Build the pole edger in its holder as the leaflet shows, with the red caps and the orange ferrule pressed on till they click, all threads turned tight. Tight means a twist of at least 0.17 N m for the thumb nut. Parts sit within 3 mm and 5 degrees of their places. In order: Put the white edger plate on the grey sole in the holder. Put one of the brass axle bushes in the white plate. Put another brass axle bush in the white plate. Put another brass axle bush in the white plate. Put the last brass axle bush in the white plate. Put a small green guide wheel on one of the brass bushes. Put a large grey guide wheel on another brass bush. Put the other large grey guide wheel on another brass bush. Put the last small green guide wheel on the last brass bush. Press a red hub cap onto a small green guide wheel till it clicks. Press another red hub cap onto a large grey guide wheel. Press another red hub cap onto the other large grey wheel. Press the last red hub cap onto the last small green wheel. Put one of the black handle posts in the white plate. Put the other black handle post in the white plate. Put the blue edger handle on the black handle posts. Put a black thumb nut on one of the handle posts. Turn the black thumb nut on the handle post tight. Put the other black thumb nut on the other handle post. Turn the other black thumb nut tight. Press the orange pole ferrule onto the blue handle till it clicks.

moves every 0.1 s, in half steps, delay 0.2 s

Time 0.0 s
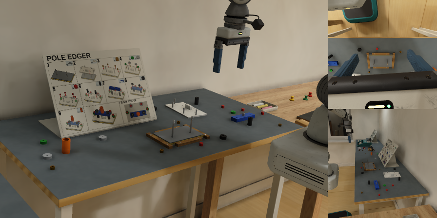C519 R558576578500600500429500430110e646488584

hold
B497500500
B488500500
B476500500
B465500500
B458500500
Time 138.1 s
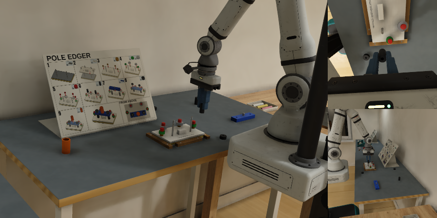C519 R545626628500600501436499577016e592492600

R477508485
hold
hold
hold
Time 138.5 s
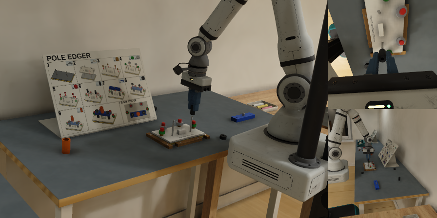C519 R538626623500600500436500577016e587493599

hold
R500502500
R500506500
R500508500
R500510500
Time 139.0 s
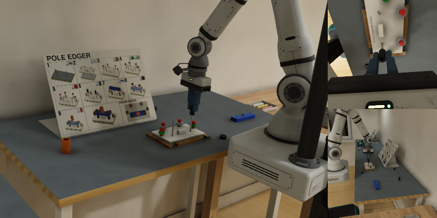C519 R538627623500600500436500577016e587493599

R500510500
R500508500
R500508500
R500510500
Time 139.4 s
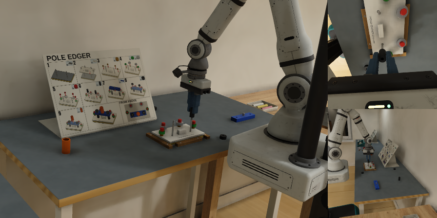C519 R538629623500600500436500577016e585494600

R500510500
R500508500
R502508499
R500508500
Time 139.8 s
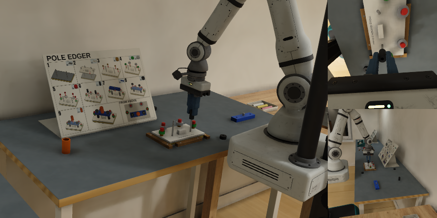C519 R538631623500600500436500577016e583495601

R500508500
R500510500
R500508500
R502510499
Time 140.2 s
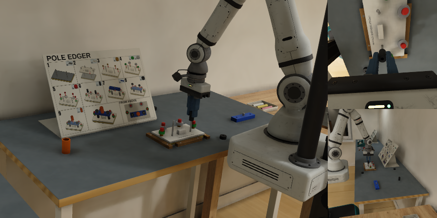C519 R538632623500600500436500577016e582495601

R500512500
R500512500
R500510500
R500510500
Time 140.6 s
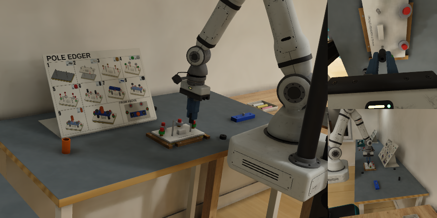C519 R538635623500600500436500577016e580496602

R500510500
R500512500
R502512499
R502510499
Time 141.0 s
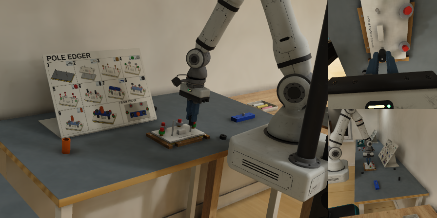C519 R538637623500600500436500577016e578497603

R500510500
R500510500
R500512500
R500512500
